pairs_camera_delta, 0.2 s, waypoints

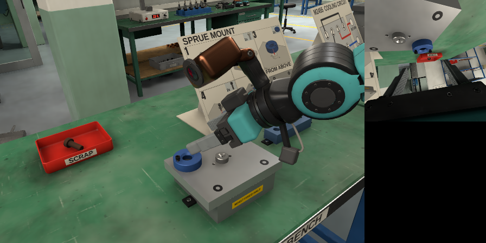R 43 26 513, -67 36 65, -49 45 -75, 80. Camera 422, -7 -87 -48

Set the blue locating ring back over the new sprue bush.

position x=-27 y=+36 z=+43
